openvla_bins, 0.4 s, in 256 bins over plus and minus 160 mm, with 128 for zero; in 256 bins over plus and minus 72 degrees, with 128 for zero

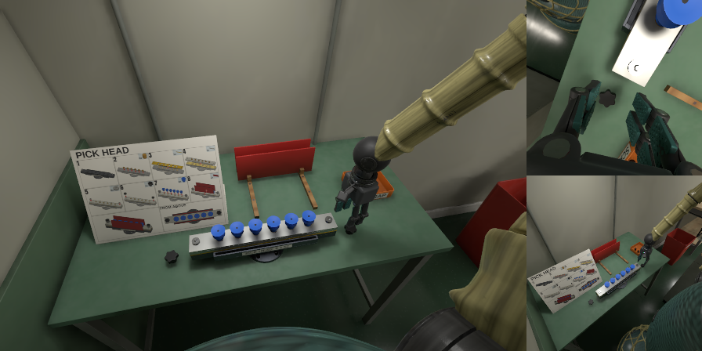R 259 114 775, -1 72 70, -36 -65 67, 51. Base. Head -22 44. Camera 1577, 0 -72 -70

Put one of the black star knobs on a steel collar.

144 146 148 128 117 117 116 128 128 128 128 128
